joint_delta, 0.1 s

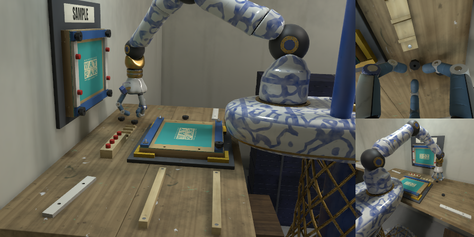R joints 8 57 -22 82 26 46 5, 565 -209 34, 1 -1 -100, 71 -70 1, 35, tips 0 -26 133, 22 13 132, -22 13 133. Torso joints 573. Base. Camera 262 1056 384, 10 -96 -27, -99 -11 3

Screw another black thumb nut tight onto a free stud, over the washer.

R502515505494503491501501t500500499i499500500m500500500 B500500500
